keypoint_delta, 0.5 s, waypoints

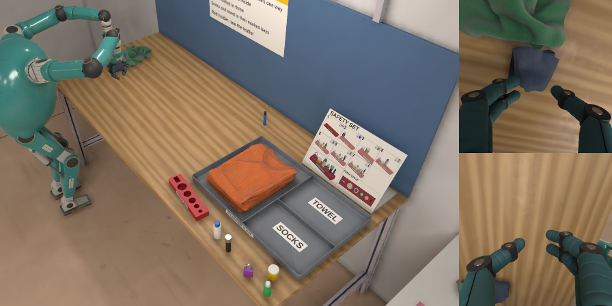R -621 1310 2073, -1 100 1, -67 0 -75, 30, tips 0 -24 146, 12 23 147, -12 23 147. L -741 1367 2430, 4 100 -4, 77 -6 -63, 45, tips 0 31 146, 12 -31 147, -12 -30 147. Base. Camera 1488, -1 68 74, 100 1 0

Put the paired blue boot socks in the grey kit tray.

R500500500497500497503500504t500500500i500500500m500500500 L544544444431511564466466576t500499500i500501500m500501500
